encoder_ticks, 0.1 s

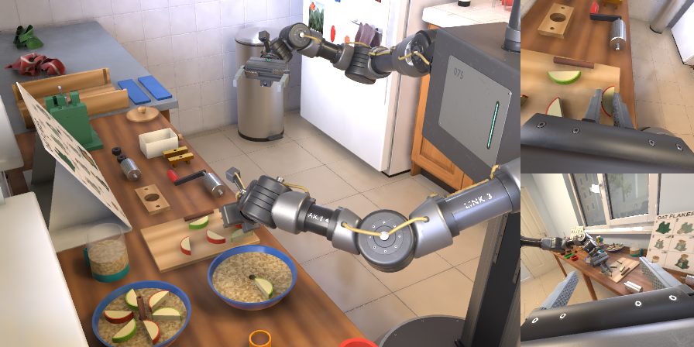R joints -1 64 27 98 -61 45 -130, 473 -447 245, 50 86 -7, 87 -50 3, 110. L joints 62 -3 -57 56 -59 -12 -138, 604 -162 30, 11 -73 -67, -99 -14 0, 20. Torso joints 655. Camera 822 928 816, -21 -83 -51, -97 25 -1
2042,2772,2352,3164,1356,2556,574,110,2750,2008,1402,2686,1373,1908,483,20,655

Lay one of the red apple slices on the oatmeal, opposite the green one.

2043,2772,2354,3166,1356,2555,576,110,2759,2021,1439,2727,1330,1883,514,17,654
